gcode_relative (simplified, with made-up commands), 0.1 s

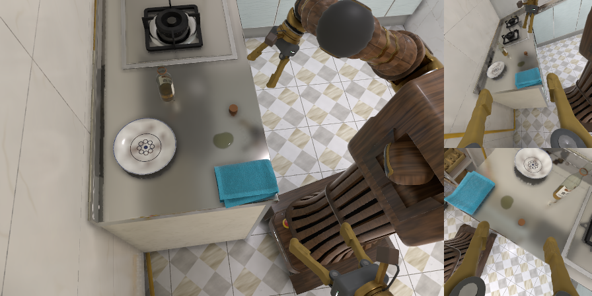R 310 -427 204, 54 10 -84, 10 -99 -6, 100. L 423 67 343, 4 -86 -51, -98 6 -18, 100. Camera 649 81 964, -17 -38 -91, -94 35 3

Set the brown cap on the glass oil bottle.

T1 G91 G1 X8.3 Y-0.3 Z-23.0 A0.0 B0.9 C-3.1 S100.0
